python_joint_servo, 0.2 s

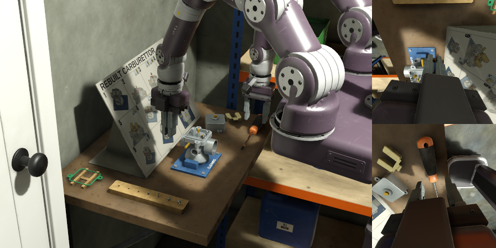R joints 18 47 34 96 4 3 59, 371 -291 63, -1 1 -100, -99 -15 0, 50. L joints -17 44 26 82 -2 28 107, 471 64 142, 0 2 -100, 100 -3 0, 8. Torso joints 834. Base. Camera -231 1104 852, 46 -74 -48, -84 -54 3
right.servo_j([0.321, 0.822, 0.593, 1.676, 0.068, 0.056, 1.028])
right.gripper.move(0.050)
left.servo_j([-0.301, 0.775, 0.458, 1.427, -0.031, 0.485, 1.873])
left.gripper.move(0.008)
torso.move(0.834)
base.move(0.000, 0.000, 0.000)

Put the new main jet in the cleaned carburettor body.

right.servo_j([0.321, 0.822, 0.593, 1.676, 0.070, 0.056, 1.027])
left.servo_j([-0.412, 0.779, 0.446, 1.409, -0.009, 0.513, 2.349])
left.gripper.move(0.006)
